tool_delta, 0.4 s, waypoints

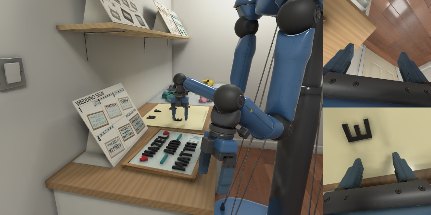R 100 414 1196, 1 100 -1, 95 -1 -30, 63. L 131 355 508, -17 98 -12, 30 -6 -95, 94. Base. Camera 463, -1 28 96, 100 2 0

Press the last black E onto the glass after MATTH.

R559474506501501499500 L500500500 B500500500
